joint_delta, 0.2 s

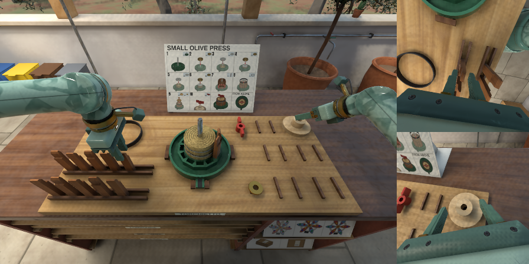R joints 45 50 -28 74 88 -70 -1, 624 -422 115, 60 25 -77, 38 -92 0, 75. L joints 101 51 -105 115 117 -95 2, 426 228 144, 0 0 -100, -100 0 0, 26. Torso joints 358. Base. Head 0 48. Camera 138 0 553, 67 0 -74, 0 -100 0

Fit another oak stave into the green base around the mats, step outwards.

L488500499497486508497500 B500500500
